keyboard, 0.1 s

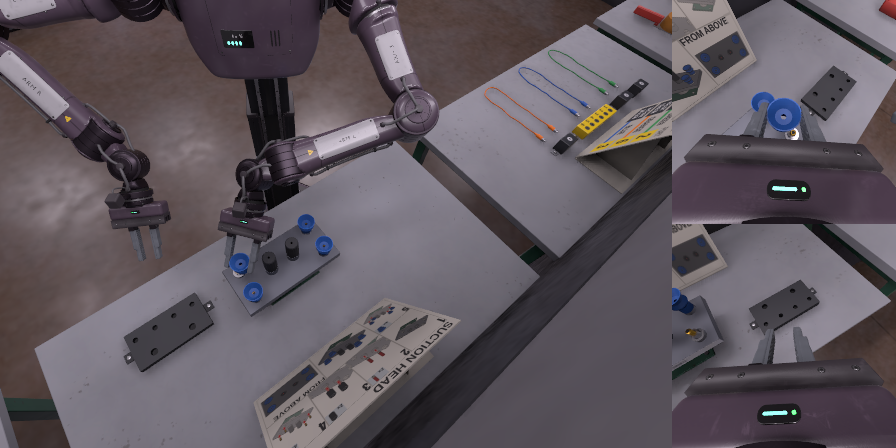R -391 764 320, 12 68 -73, -99 0 -16, 26. L -174 741 291, -18 64 -74, -97 -1 23, 43. Base. Camera 923, 6 88 48, 100 -6 0

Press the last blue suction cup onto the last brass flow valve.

L> a8 f13 w3 x10
